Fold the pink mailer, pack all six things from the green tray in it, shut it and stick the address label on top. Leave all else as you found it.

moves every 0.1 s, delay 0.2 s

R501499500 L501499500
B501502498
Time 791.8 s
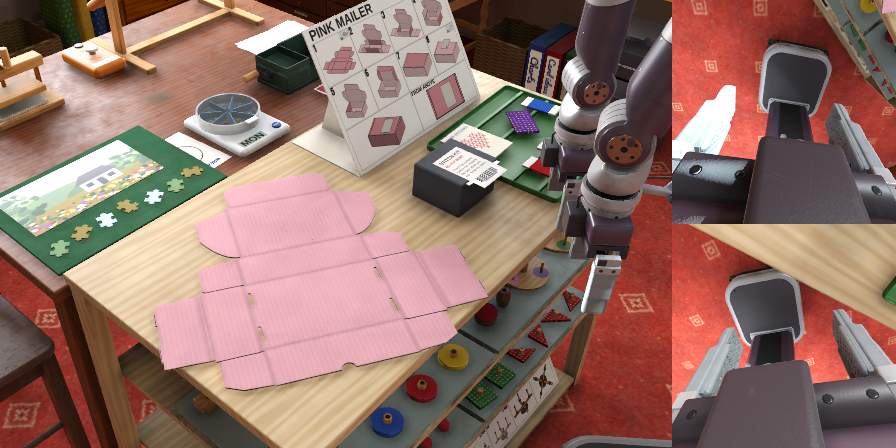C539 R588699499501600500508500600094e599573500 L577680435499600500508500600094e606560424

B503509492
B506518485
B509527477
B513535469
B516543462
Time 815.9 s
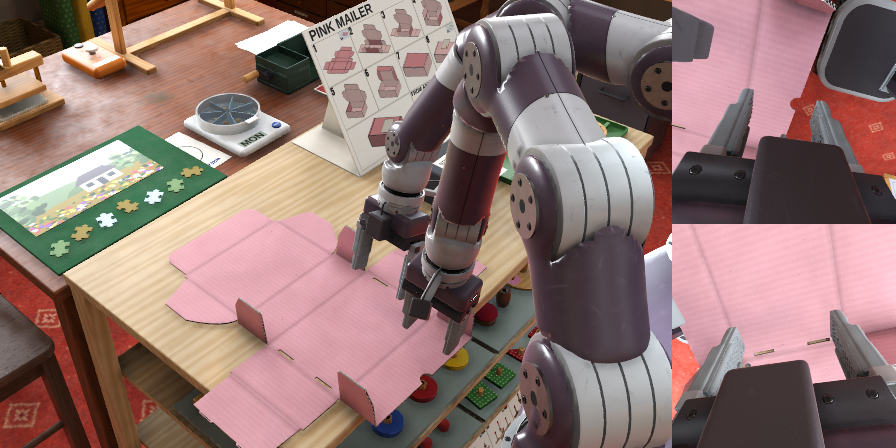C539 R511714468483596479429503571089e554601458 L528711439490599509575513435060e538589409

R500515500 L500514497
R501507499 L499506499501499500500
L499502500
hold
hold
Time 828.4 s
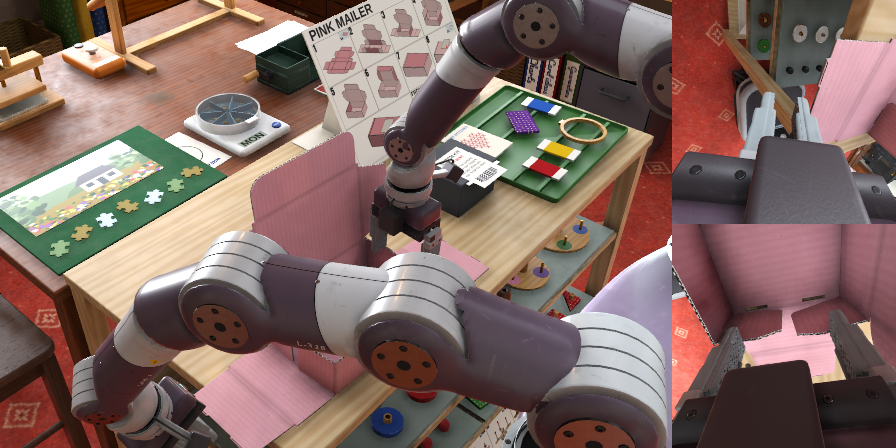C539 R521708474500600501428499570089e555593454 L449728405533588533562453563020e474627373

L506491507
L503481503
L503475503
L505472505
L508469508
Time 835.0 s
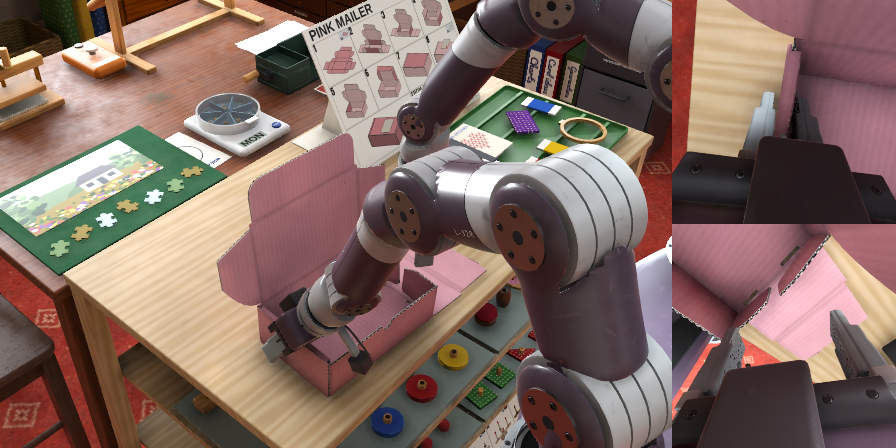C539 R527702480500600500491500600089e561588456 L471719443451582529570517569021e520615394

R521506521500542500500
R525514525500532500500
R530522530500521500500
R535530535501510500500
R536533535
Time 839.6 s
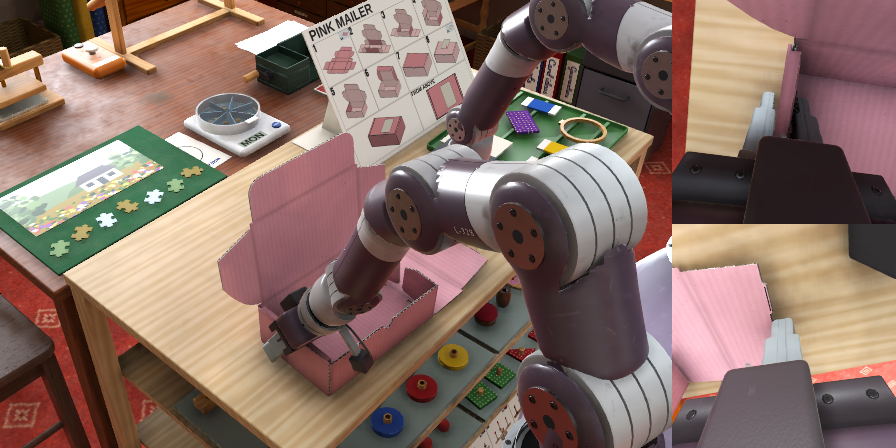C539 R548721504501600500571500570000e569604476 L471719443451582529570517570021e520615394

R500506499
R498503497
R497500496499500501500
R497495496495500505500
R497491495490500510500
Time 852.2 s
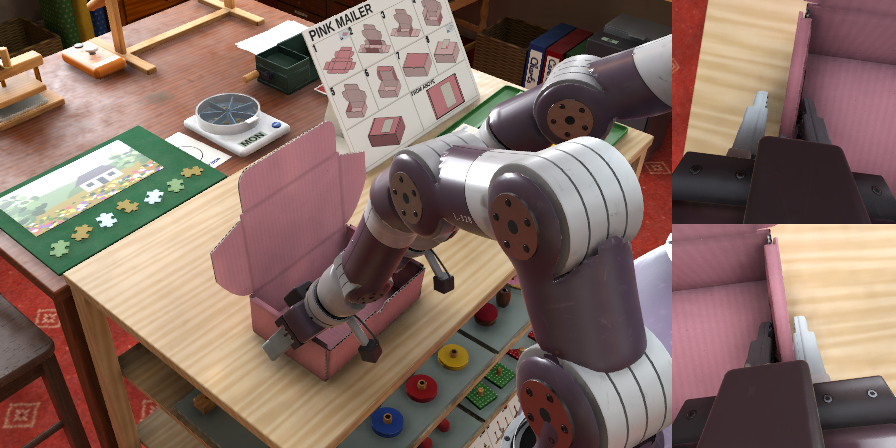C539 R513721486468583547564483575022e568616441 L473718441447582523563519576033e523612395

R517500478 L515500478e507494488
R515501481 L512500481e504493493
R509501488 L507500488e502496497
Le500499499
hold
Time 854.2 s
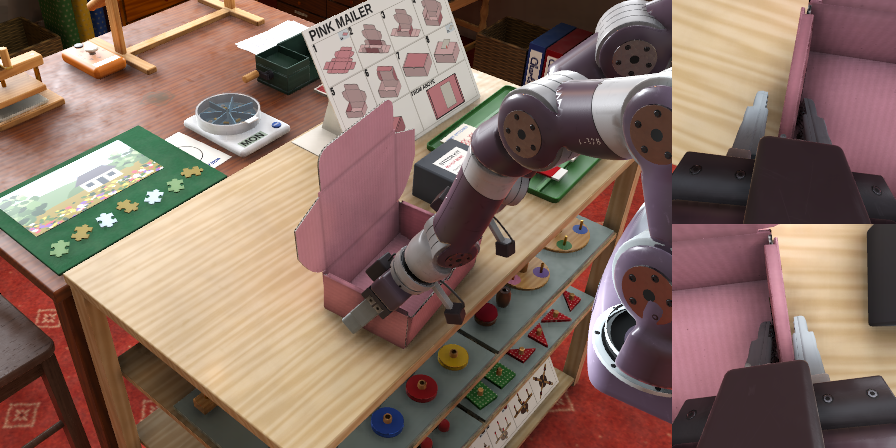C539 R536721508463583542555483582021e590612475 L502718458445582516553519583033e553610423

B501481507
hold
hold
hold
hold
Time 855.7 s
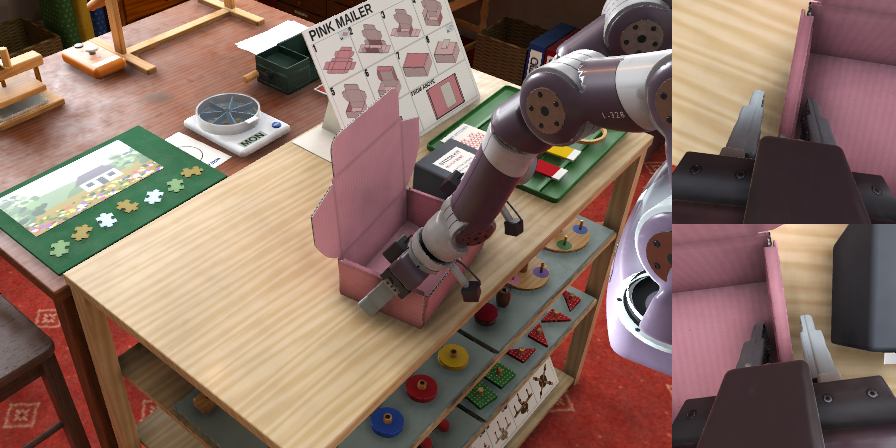C539 R540721517462583540552484584035e595612486 L507718466444582514550519585040e560609433

R500489500499501496500 L500489502497500496500
R500472500495503490500 L499473505493499489500
R500460501492505486500 L498463505491499485500
R502460502491505485500 L497463503491499485500
R508467505489504487500 L496468497493499486500
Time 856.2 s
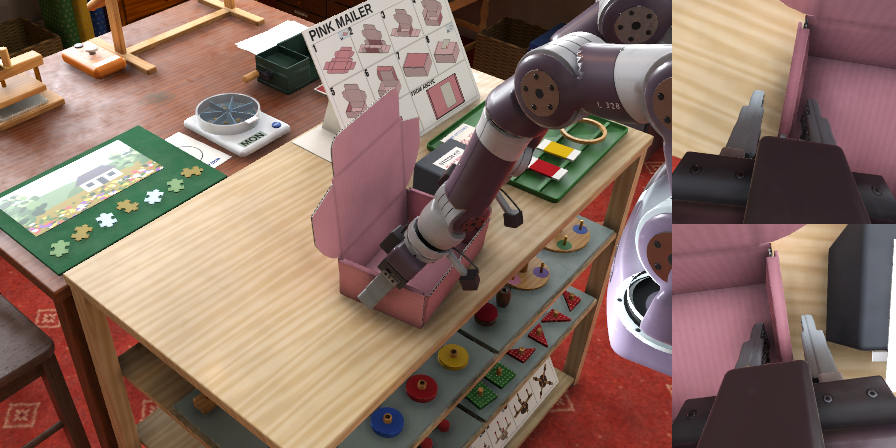C539 R540714517471588537552482584035e587598489 L507711467453588508551520584040e554596439

R516477512487503490500e492467526 L493475486497499489500e484472493
R523484518485502493500 L491480476500500492500
R526487524485501496500 L489481469501500493500
R526491537487501497500 L483480461502499492500
R524495551490501498500 L478479453503499491500
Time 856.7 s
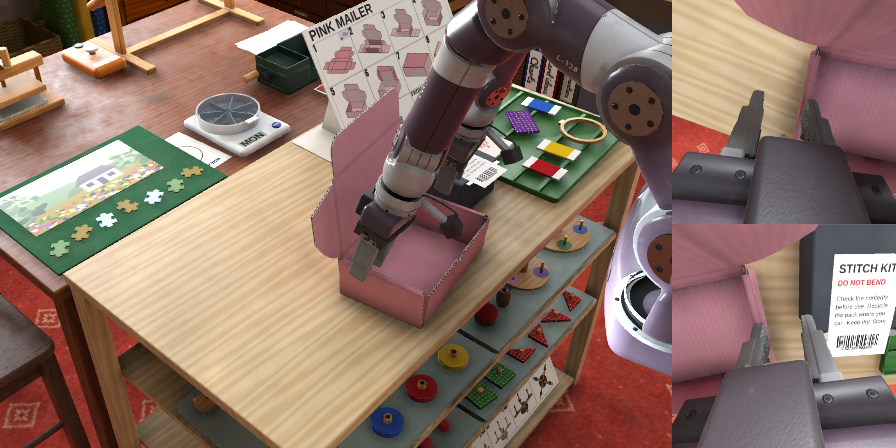C539 R545701521489597520553489584035e582583499 L504698462470595502554515583040e546583438

R521497560 L476477447503499491500
R520498564 L479477449503499491500
R520498565 L488484467502499494500
R519499566501500499500
R518503566500501499500 L500499498
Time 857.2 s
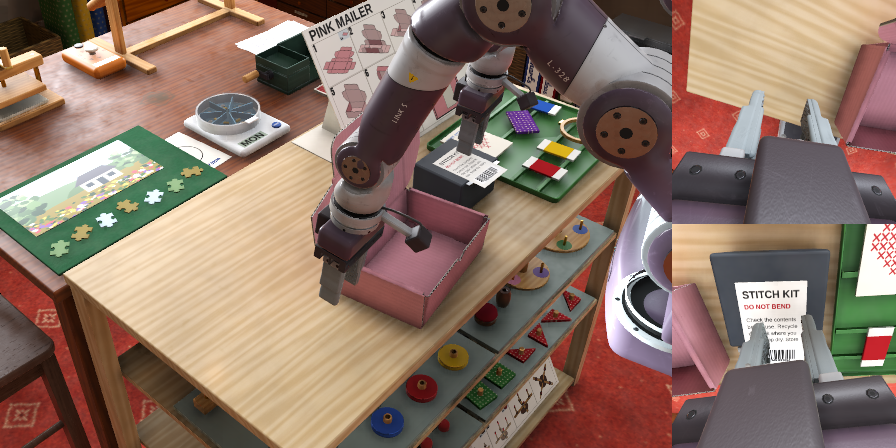C539 R557699548492600504554501584035e590583520 L494687438486599507555502584040e538573419

R517510563500502498500 L500500500500500500500
R514527551498506495500
R510539537497510493500
R506530520498508495500
hold
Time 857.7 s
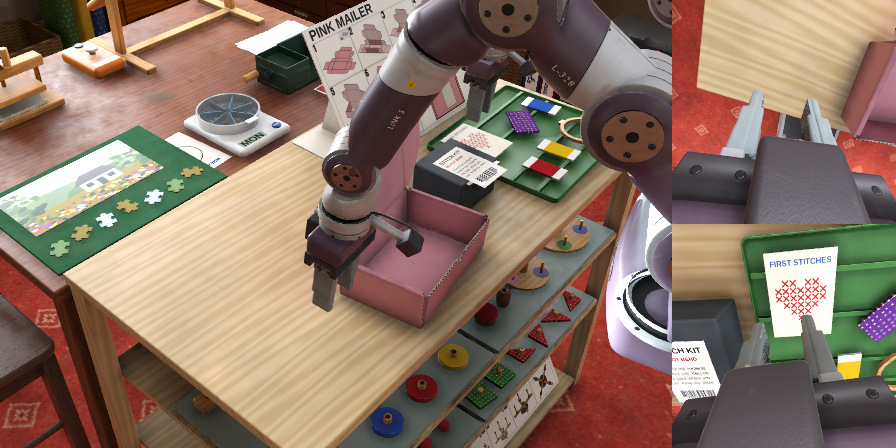C539 R565704579495600501558502582035e596598538 L493685436488599508554500584040e537572416

hold
R501498499
hold
hold
R500499500
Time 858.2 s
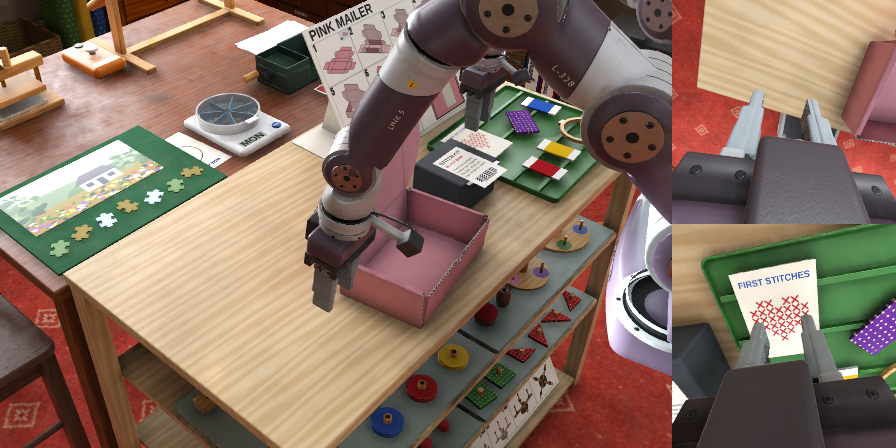C539 R566712585499600499563501578035e596608542 L493685435488599508554500584040e537572416

hold
hold
R499508495507501494540
R498518491512501490540
R497522492509500493540
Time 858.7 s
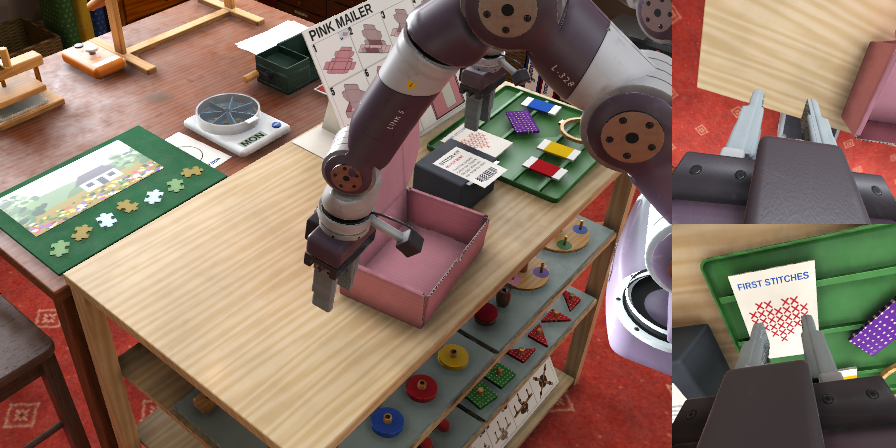C539 R566712585500600501563499577036e596608542 L493685435488599508554500584040e537572416

R499520496504500497519
R503512501
R505505503499500501500
R505503503494500505500
R503504501490500509500
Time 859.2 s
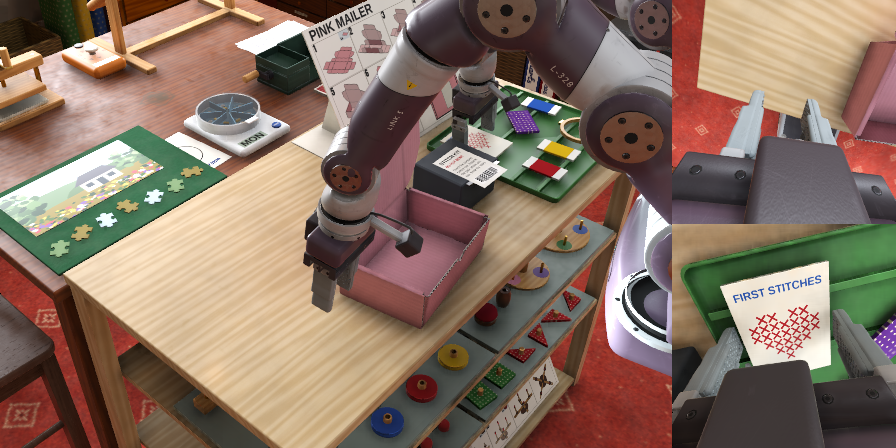C539 R566721583509599511563486576094e590613539 L493686436488599508554500584040e537572416

R501503500492500507500
R500501500497500503500
hold
hold
hold
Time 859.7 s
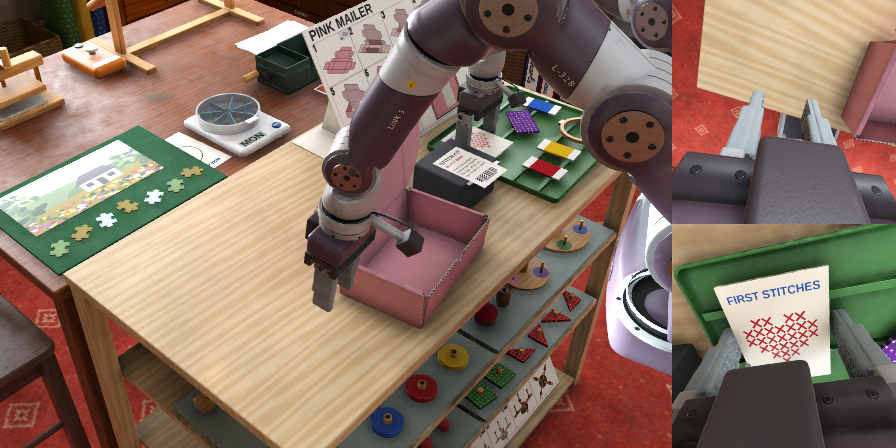C539 R567723584501600500564499577094e594616543 L493685436488599508554500584040e537572416

hold
R502499498
hold
hold
hold
R501498499500500500491
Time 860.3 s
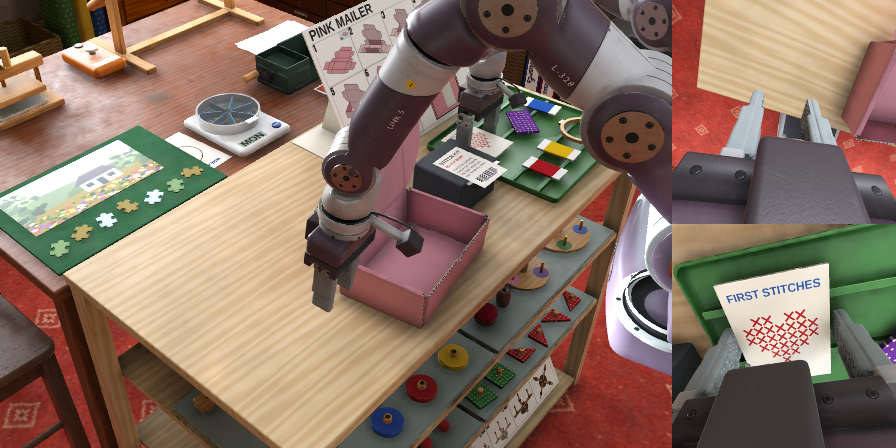C539 R567723584501600500564499577094e594616543 L493686435488599508554500584040e537572416

hold
hold
hold
R500489498500500500495
R500471497500499500500
R498455492500496500500
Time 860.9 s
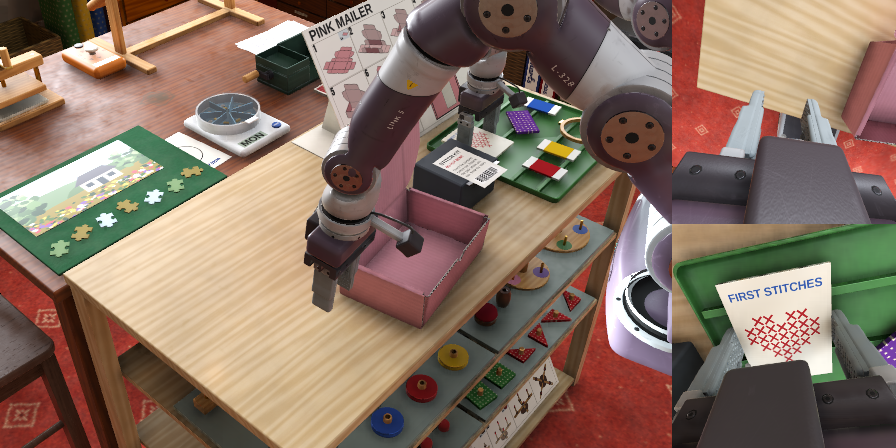C539 R567723584501600500564499577089e594616543 L493686435488599508554500584040e537572416

R496448483500492500500
R492454469499491500500
R488468456499493500500
R485483445499496500500
R483493439
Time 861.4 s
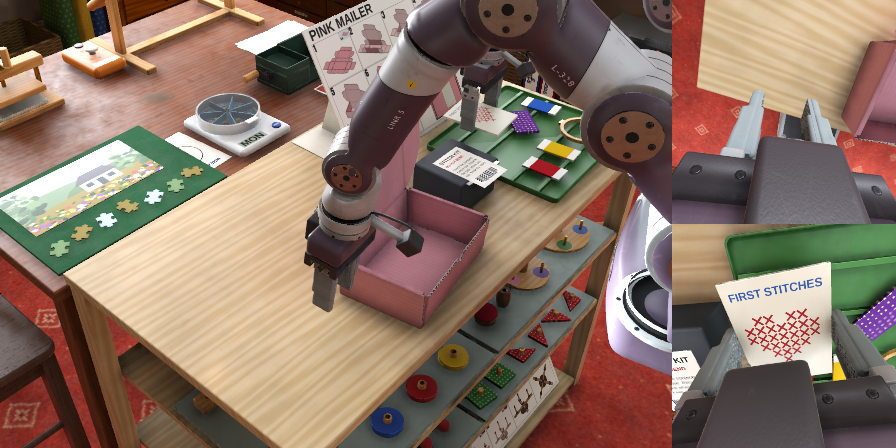C539 R565703577500600501557499582089e595597536 L493685435488599508554500584040e537572416

R483498435
R483500434
R482500435
R480499436
R477500439
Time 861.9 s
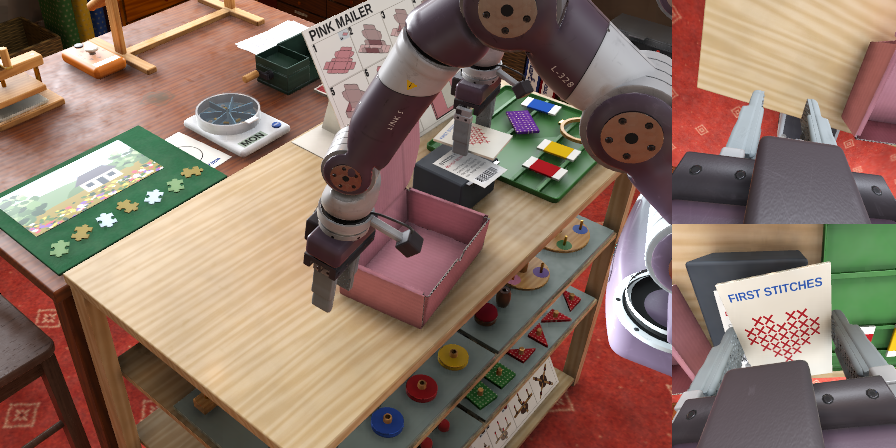C539 R556699543500600501554499584089e586584516 L493686435488599508554500584040e537572417

R473500442
R470501445 L501499500
R467501446
R466501447
R466500448
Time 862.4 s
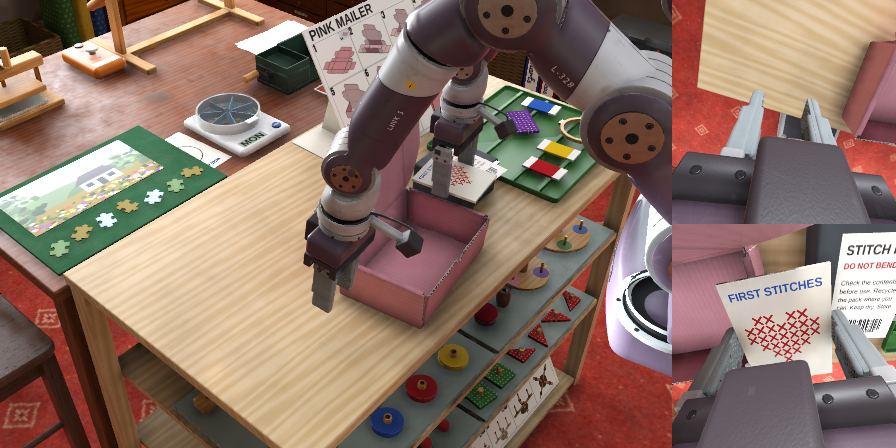C539 R544699516501600501554498584089e579583501 L493686435488599508554500584040e537572417

R467502450
R469506453
R476517463
R485530477
R493539488
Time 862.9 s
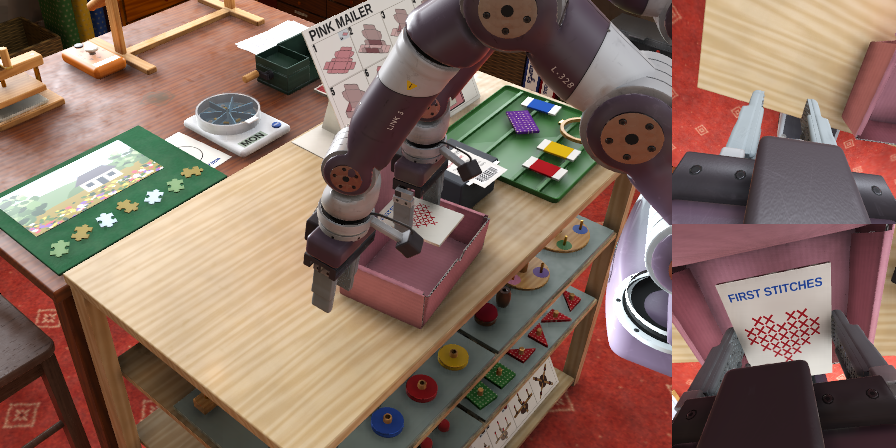C539 R525701488501600501554498584089e569592482 L493686435488599508554500584040e537572417

R497541494499500501500
R499537496
R500529498
R502519499
hold
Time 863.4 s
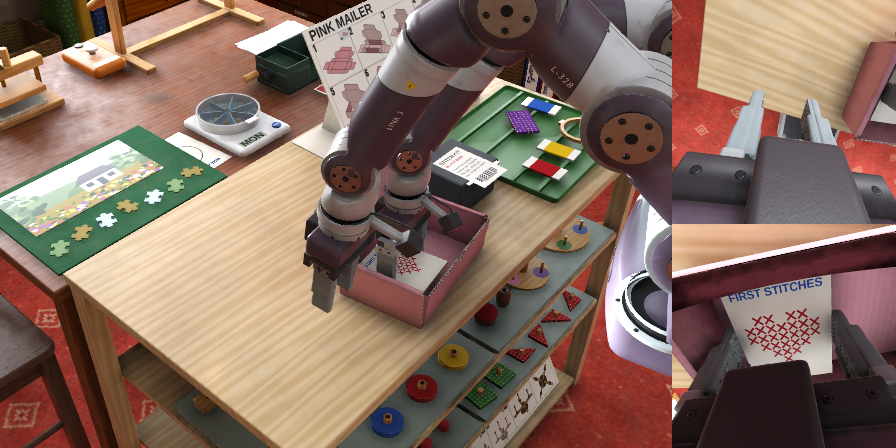C539 R522721483501600500554499584089e562608481 L492686435488599508554500584040e537572417

hold
R501499500
hold
R501499500500500500514
R501499501
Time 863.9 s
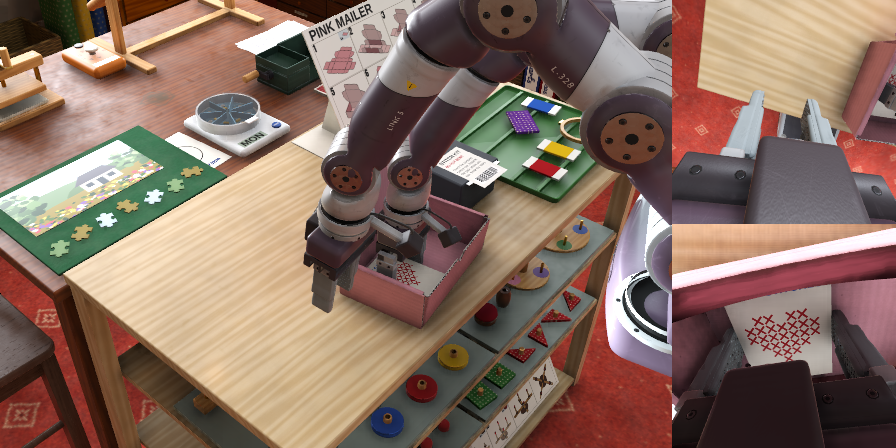C539 R522724482500600500554500584089e562610481 L493686435488599508554500584040e537572417

hold
hold
R502489501
R503471503
R508457508
R515451516
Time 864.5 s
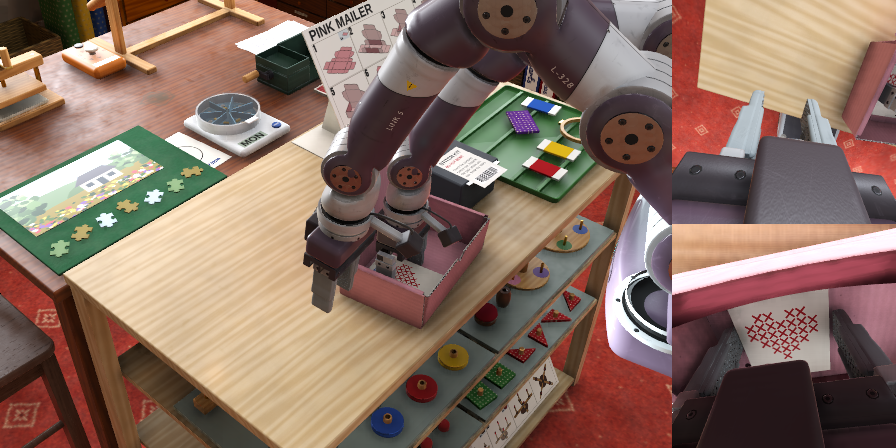C539 R522721483500600500554500584094e563605481 L492686435488599508554500584040e537572417

R521456527
R527468537
R531481546
R535491552
R537496555
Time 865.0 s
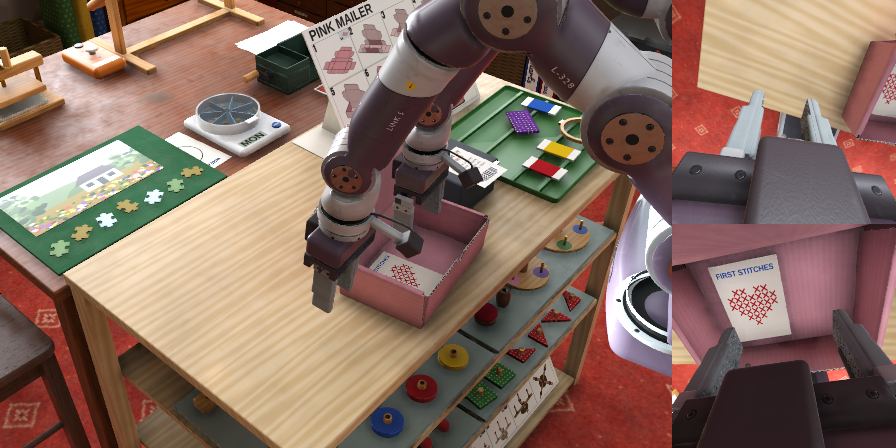C539 R530702493499600500553500584094e572589487 L493686435488599508554500584040e537572417

R537498556
R537498556
R536498557
R536499557
R535500558
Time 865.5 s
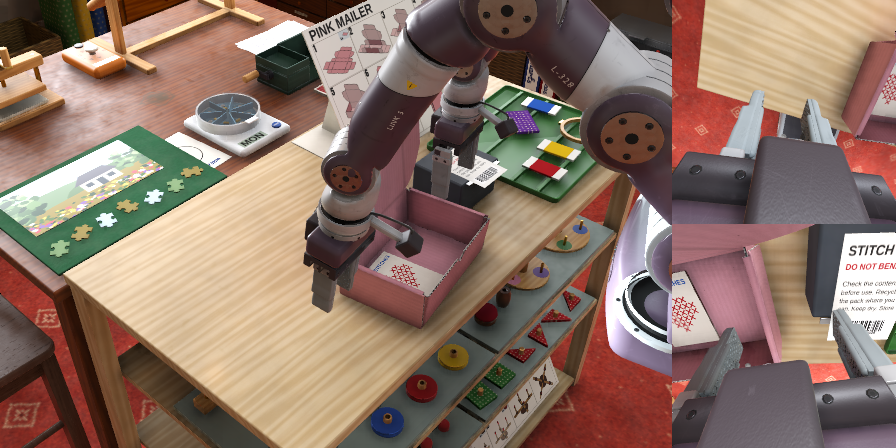C539 R549699524499600499554501584094e584583509 L493686435488599508554500584040e537572417

R535500558
R534499558
R534500558501499499500
R533500558501498499500
R534504557501494499500
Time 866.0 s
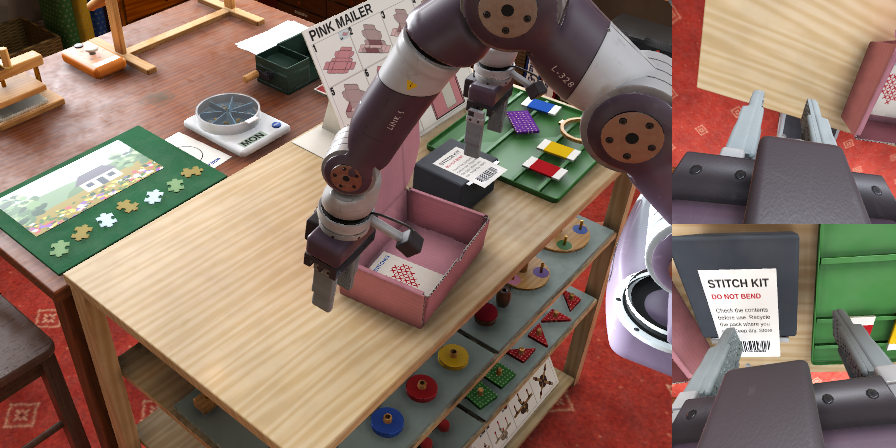C539 R566699554500600499553501585094e595586527 L493685435488599508554500584040e537572416

R533509556501487500500
R533514555502478500500
R532518555502471499500
R532521554502468499500
R532523554501466500500
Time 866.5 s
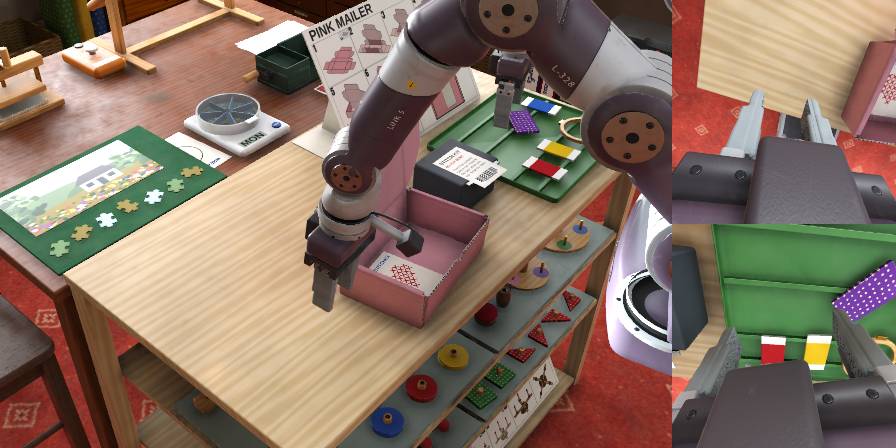C539 R583704584500600499531501595094e606598543 L493685436488599508554500584040e537572416

R525518542501473500500
R513509520502486500500
R504501505
hold
hold
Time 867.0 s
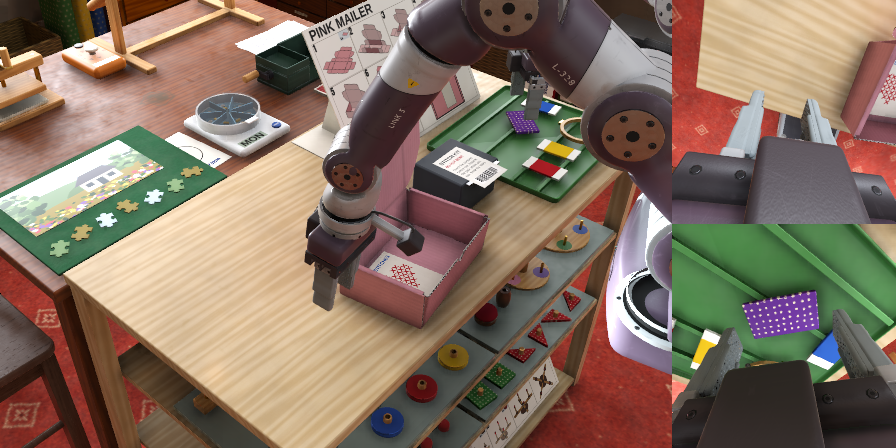C539 R594712603500600499489501599094e612613551 L493685436488599508554500584040e537572416

hold
hold
R500500499
hold
R500499499
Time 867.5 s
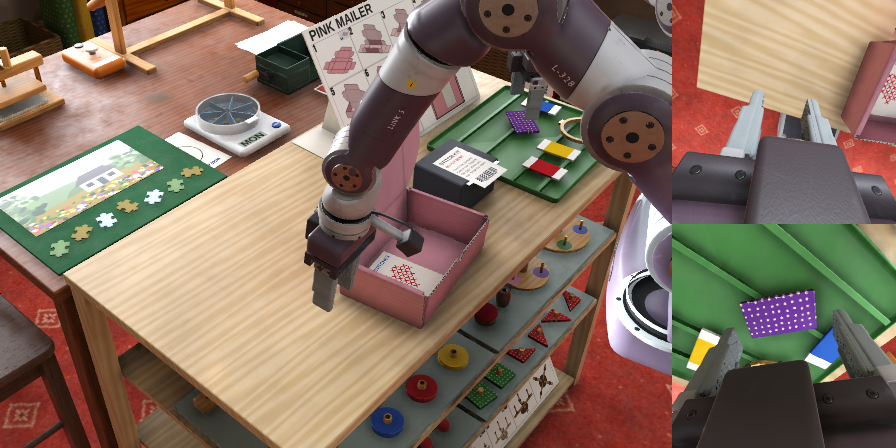C539 R594712604500600500489500599094e612613551 L493685436488599508554500584040e537572417

hold
hold
R503509497
R505520495
R504523496
R502519498
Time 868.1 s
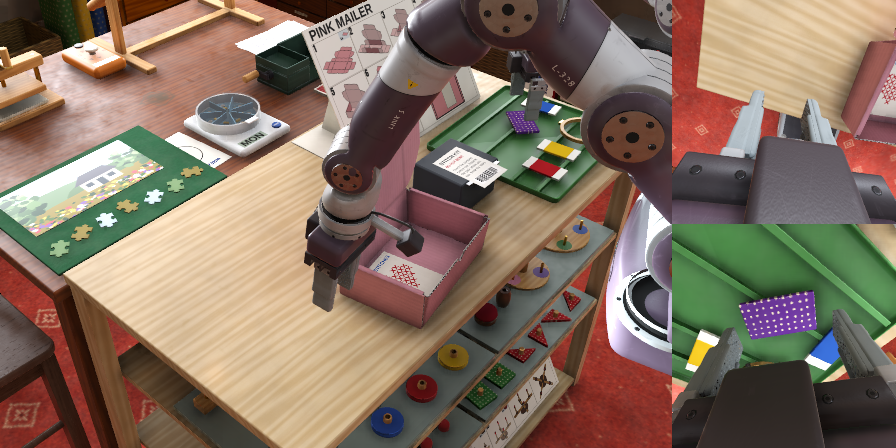C539 R594715603500600500489500599094e612616552 L493685436488599508554500584040e537572417

R501511498
hold
hold
R500498499
R500498499500501500486
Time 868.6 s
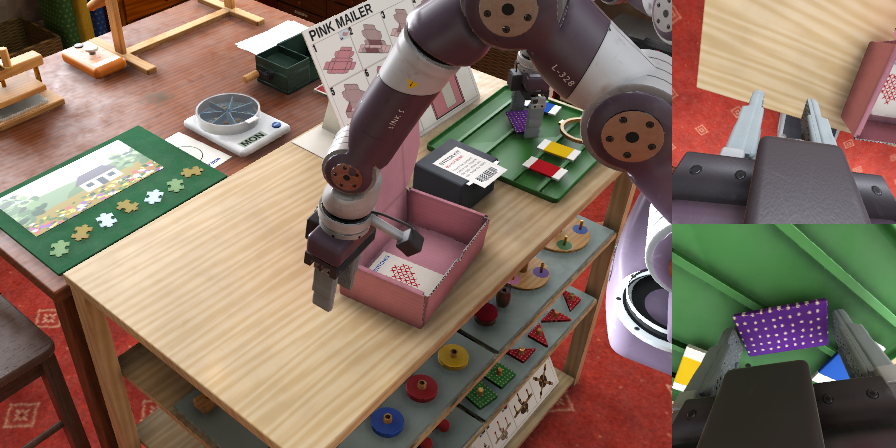C539 R595722603500600500489500599094e612620552 L493685436488599508554500584040e537572417

hold
R500499499500500500500
hold
hold
hold
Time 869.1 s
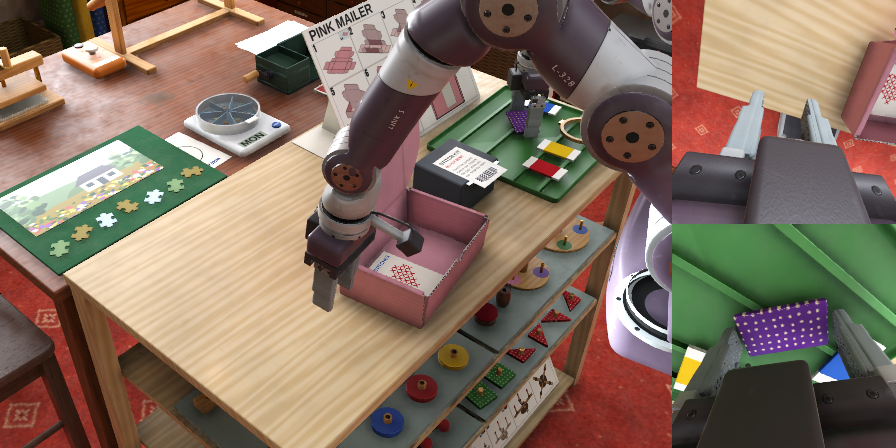C539 R595722603500600500490500599094e612620552 L493685436488599508554500584040e537572417

hold
hold
R500496498500500500495
R499482495500502500500
R495467490500506500500
R485462474500516500500
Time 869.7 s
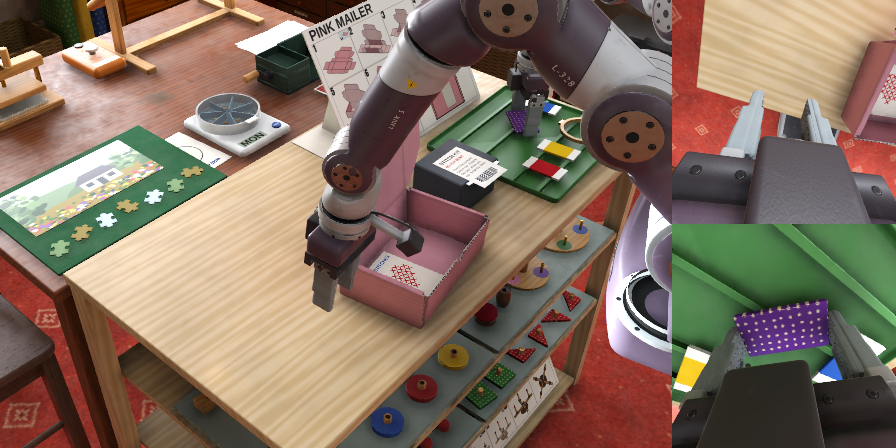C539 R595721602500600500490500599084e612617552 L493685436488599508554500584040e537572417

R476467457499526500500
R471471448499531500500
R469474446499532500500
R469478445499528500500
R469483443498521501500
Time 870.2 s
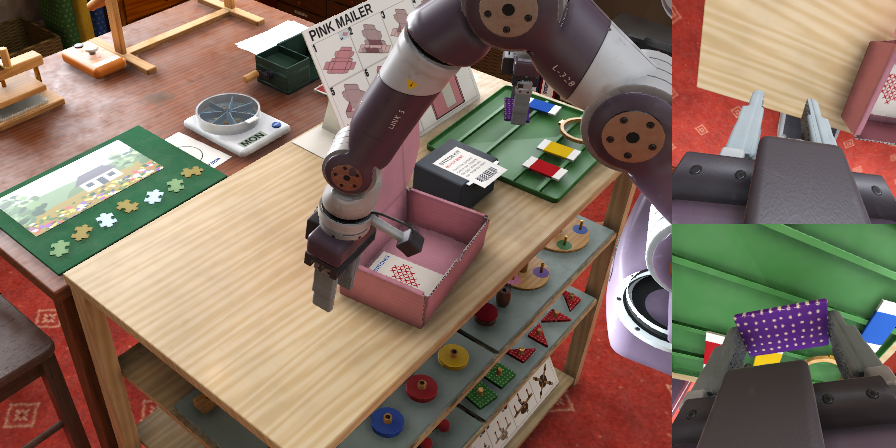C539 R584705585500600501529499596084e605595540 L493685435488599508554500584040e537572417

R468489442498512501500
R467494441499506500500
R466498441
R466499441
R467499441e475493470 Le500501500
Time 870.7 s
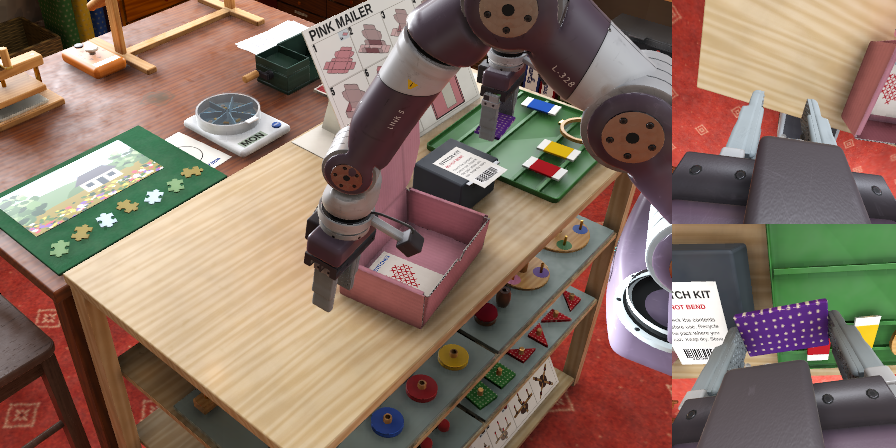C539 R567699556501600501554499584084e594585523 L493685435488599508554500584040e537572417

R467499441
R467500442
R466500443
R467500444
R467500445
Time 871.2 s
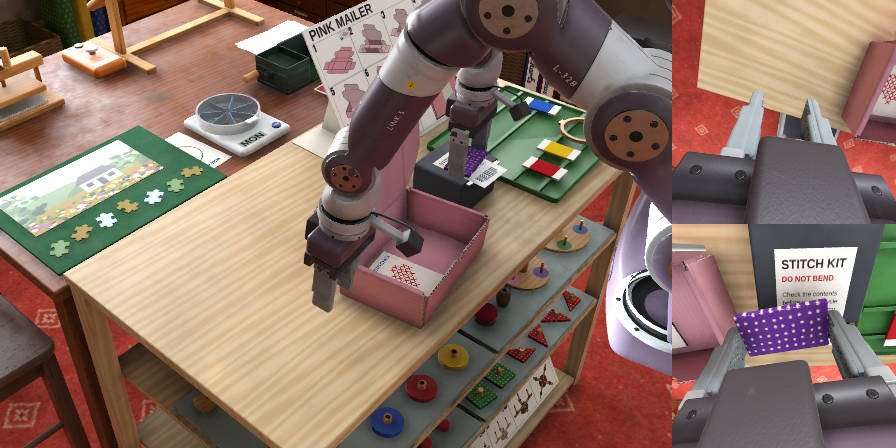C539 R552699529501600501554498584084e584582509 L493686435488599508554500584040e537572416

R467501446498500501500
R467501447
R468502448
R470504451
R478517463
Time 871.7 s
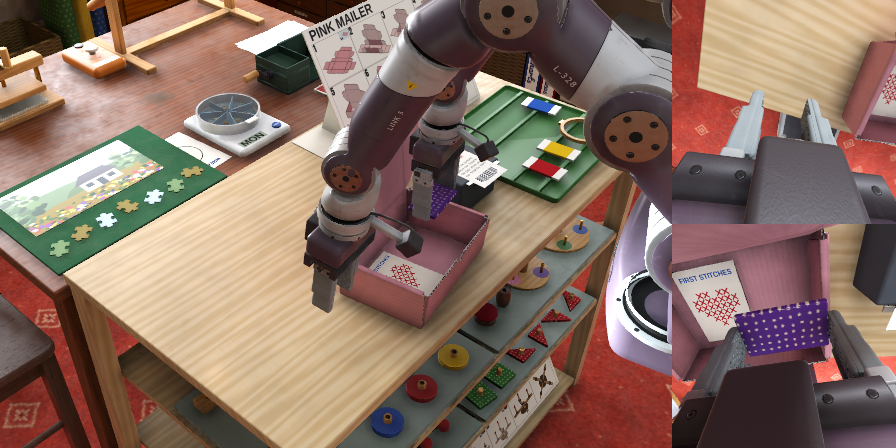C539 R532700498501600500554499584084e573587488 L493686435488599508554500584040e537572416

R486530476
R493539487
R497540493
R499535497
R500525499
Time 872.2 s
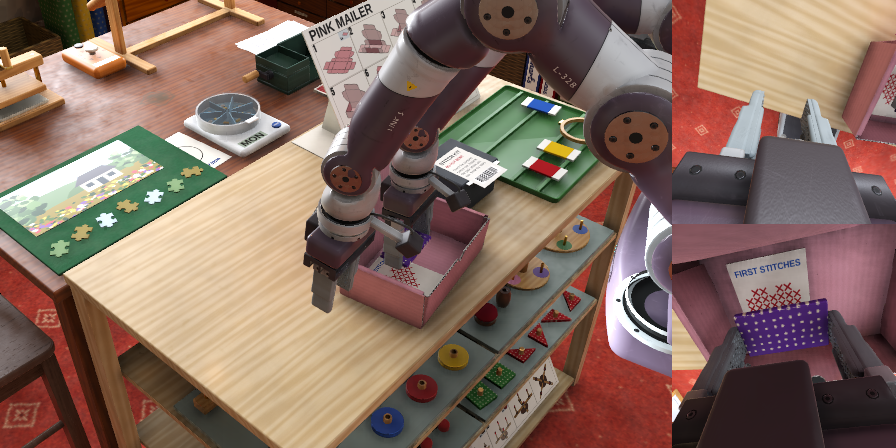C539 R524713483501600500554499584084e565602481 L492686435488599508554500584040e537572416

R501513500
R502504500
hold
hold
hold
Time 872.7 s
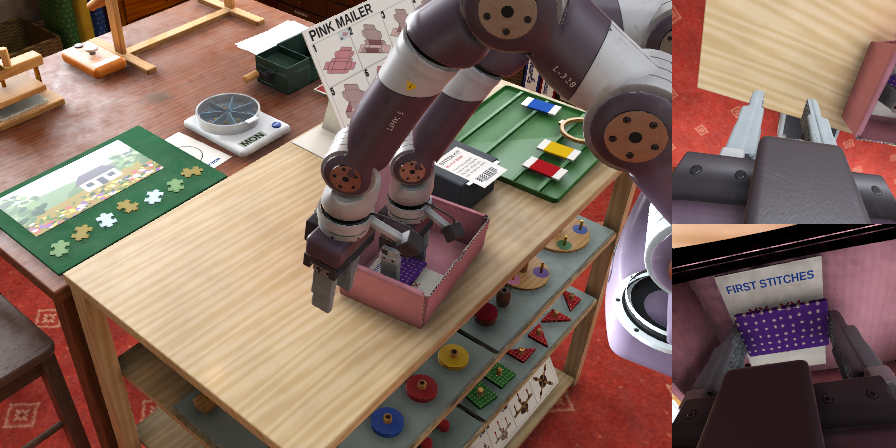C539 R523722483501600500554500584084e563607481 L493686435488599508554500584040e537572416

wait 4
R501499501500500500514
hold
hold
R502499500
R503489501
R503471503
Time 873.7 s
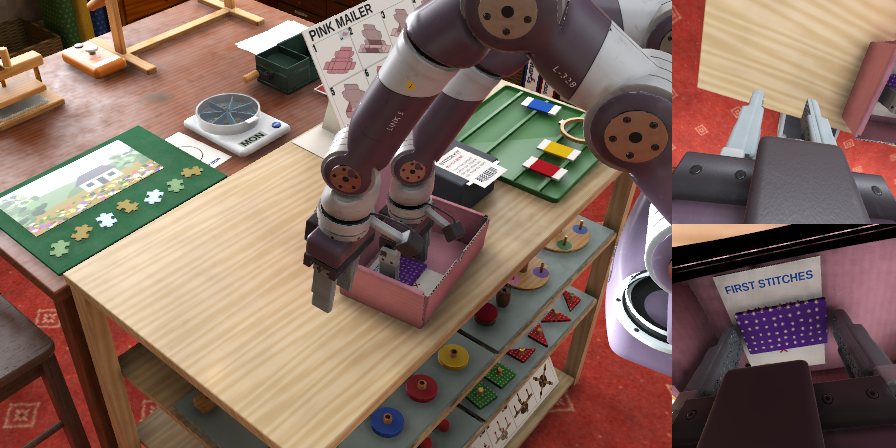C539 R523722483501600500554500584094e563607481 L493686435488599508554500584040e537572416

R507457510
R514453519
R521460531500500500500
R527472541
R532485549
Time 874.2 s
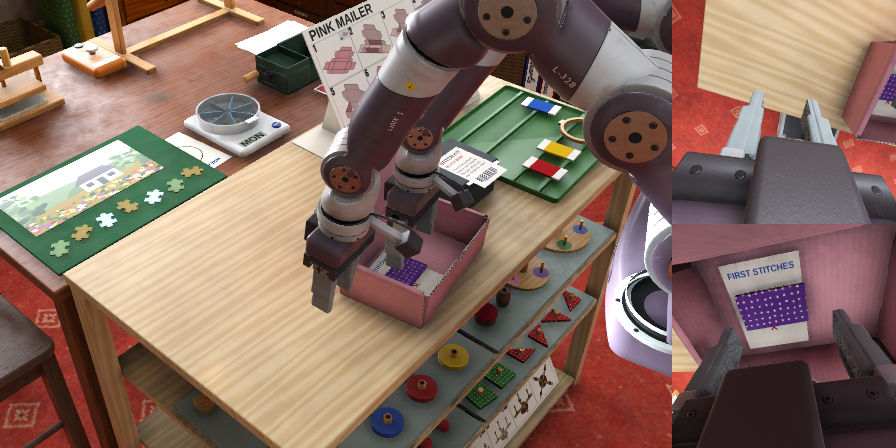C539 R526707487500600500554500584094e568594484 L493686435488599508554500584040e537572416

R535493553
R537497555
R538498555
R541498552
R546499548
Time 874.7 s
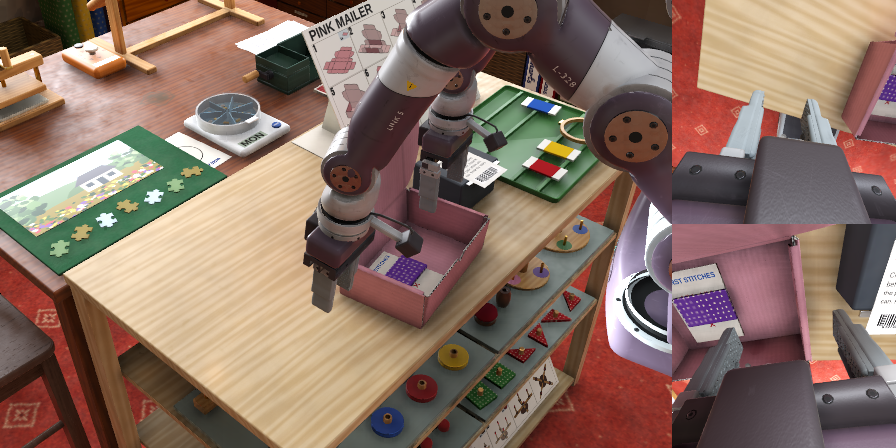C539 R541699512499600499553501585094e579584499 L493686435488599508554500584040e537572416

R550499543
R553499539
R556500537
R557500536
R556502535501501499500
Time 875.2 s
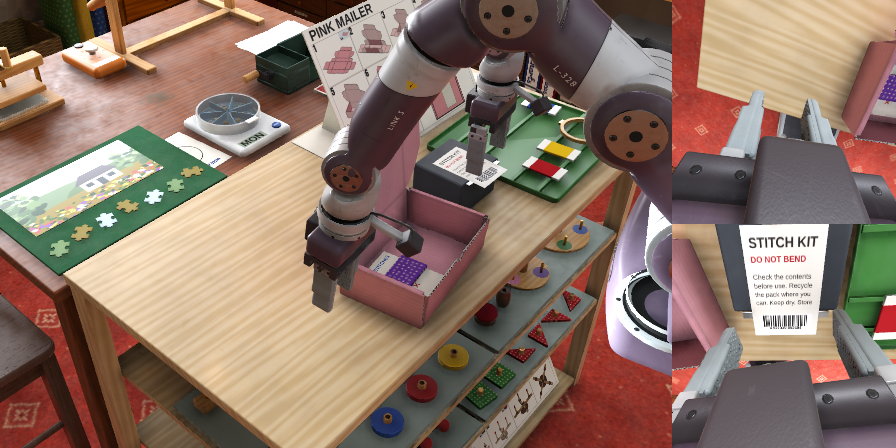C539 R568699538499600499553501585094e595580518 L493686435488599508554500584040e537572416

R554506534501502499500
R548518529501505498500
R539535524501510498500
R526536516501510499500
R513520507501506500500
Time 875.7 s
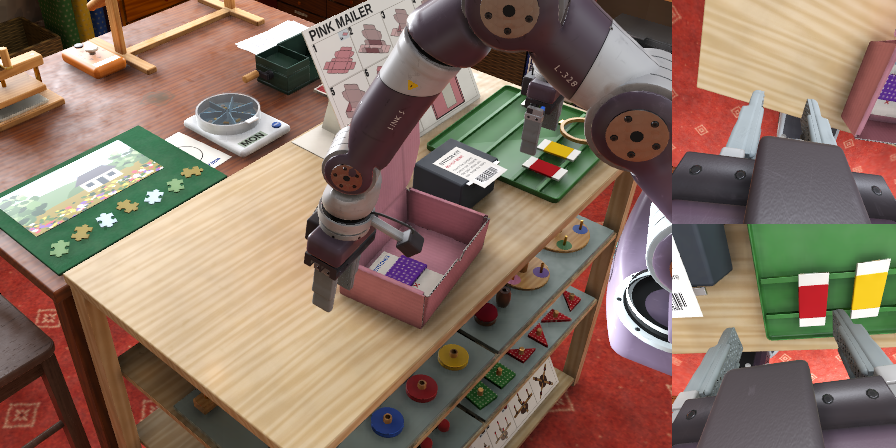C539 R594704555500600499558501582094e608585532 L493685435488599508554500584040e537572416

hold
hold
hold
hold
hold
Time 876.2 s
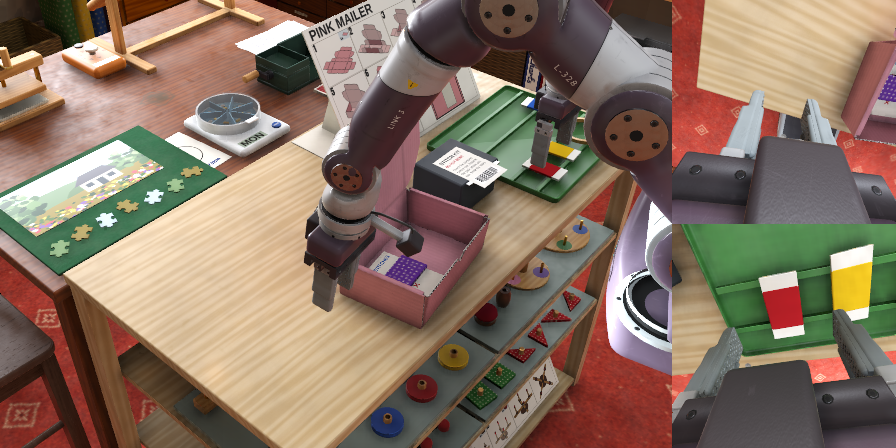C539 R598712558500600500564500577094e610589536 L493685435488599508554500584040e537572416

hold
hold
R496508502500500500461
R493516506
R493519506
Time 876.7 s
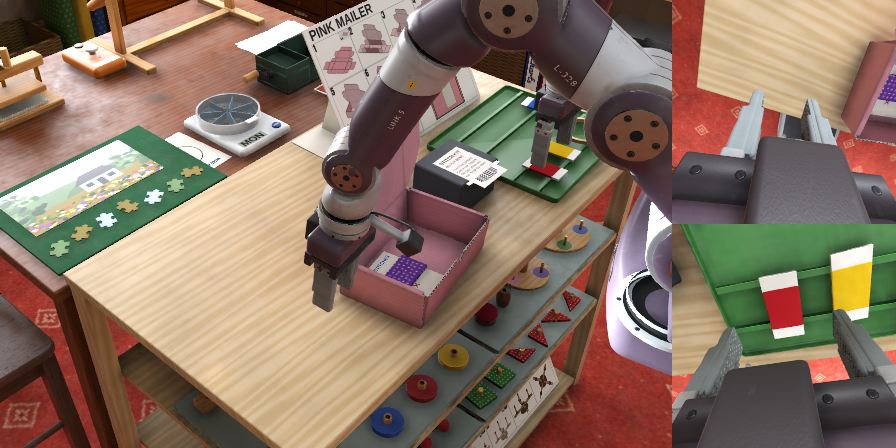C539 R598713558500600500564500577094e609590536 L493685435488599508554500584040e537572416

R496518504501500500500
R499516501
R500514500
R501508499e496507506 Le500501500
hold
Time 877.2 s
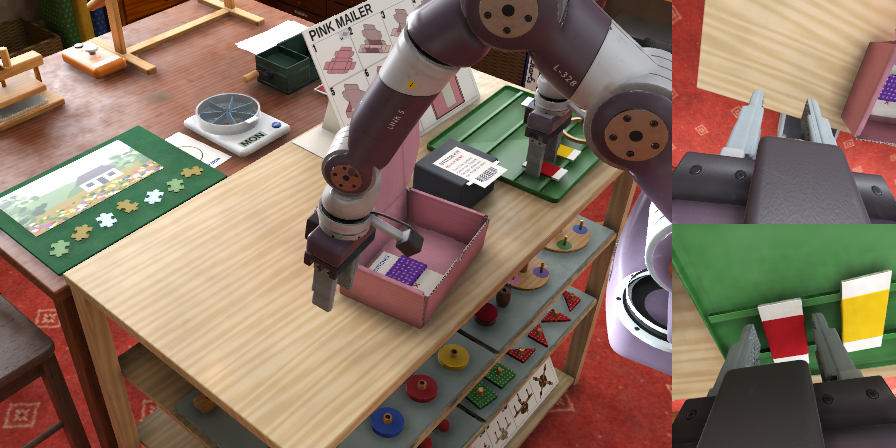C539 R595722561500600500564500577055e606598539 L493685436488599508554500584040e537572416

hold
hold
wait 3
R500498499
hold
hold
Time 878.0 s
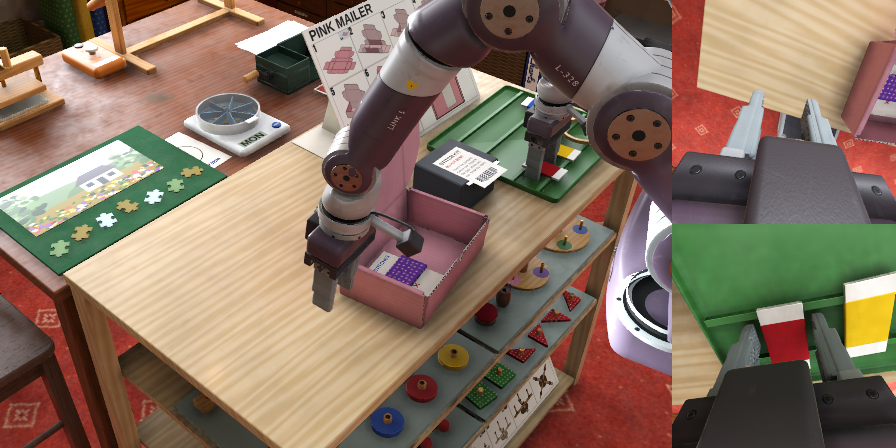C539 R595723561500600500564500577055e606599541 L493685436488599508554500584040e537572416

hold
R501499499500500500480
hold
hold
hold
R500489499
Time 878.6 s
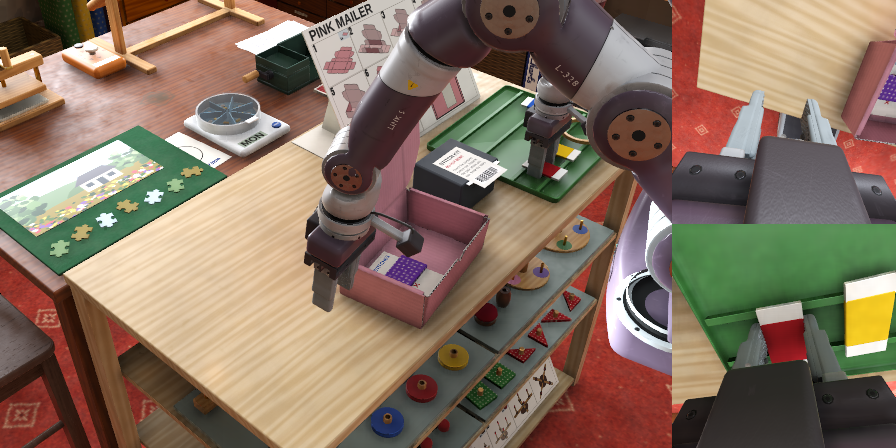C539 R596723560500600500564500577039e606599541 L493685436488599508554500584040e537572416

R499471498500499500495
R494456494500496500500
R486448488500492500500
R475454480500491500500
R464469472499493499500
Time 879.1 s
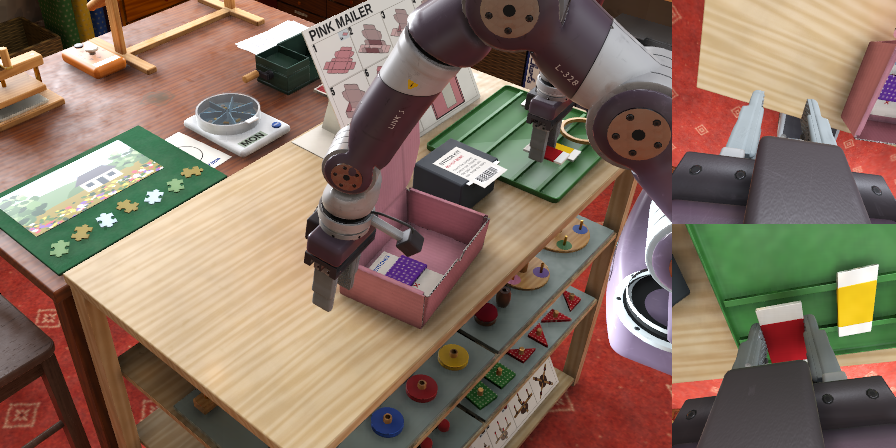C539 R594710559500600501561499579039e607590537 L493685436488599508554500584040e537572416

R455485466499496500500
R449494462
R447498459499499501500
R447500458
R448500457
